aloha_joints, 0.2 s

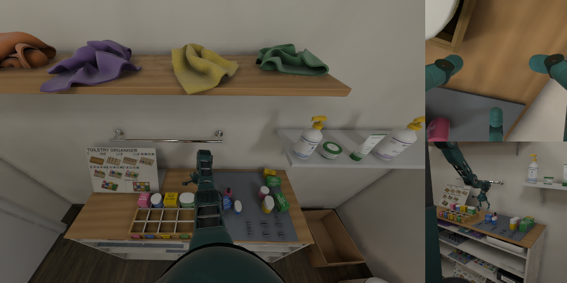R joints -14 40 46 12 -112 9, 552 149 90, 21 14 -97, 97 5 22, 84, tips 0 -50 152, 44 25 152, -44 25 152. Torso joints 765. Base. Head 8 44. Camera 112 11 884, 71 10 -69, 14 -99 0
[-0.240, 0.701, 0.801, 0.201, -1.950, 0.164, 0.57, 0.000, -0.050, 0.152, 0.044, 0.025, 0.152, -0.044, 0.025, 0.152, 0.765, 0.000, 0.000, 0.000, 0.139, 0.767]

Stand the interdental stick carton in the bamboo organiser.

[-0.140, 0.639, 0.910, 0.419, -1.954, 0.519, 0.57, 0.000, -0.050, 0.152, 0.044, 0.025, 0.152, -0.044, 0.025, 0.152, 0.765, 0.000, 0.000, 0.000, 0.139, 0.767]
